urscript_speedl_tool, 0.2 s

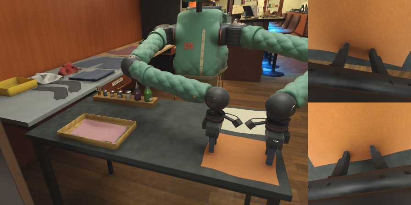R 215 512 694, -1 100 0, -42 0 -91, 48. L 401 512 612, 0 100 1, 42 -1 91, 48. Base. Camera 525, -2 41 91, 100 5 0

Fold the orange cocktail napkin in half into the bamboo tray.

speedl(in_tool([0.004, -0.003, 0.006, 0.00, 0.00, 0.00]), a=5) # right
rq_move(144) # right
speedl(in_tool([-0.003, 0.003, 0.014, 0.00, 0.00, 0.00]), a=5) # left
rq_move(137) # left
set_base([0.000, 0.000, 0.00])
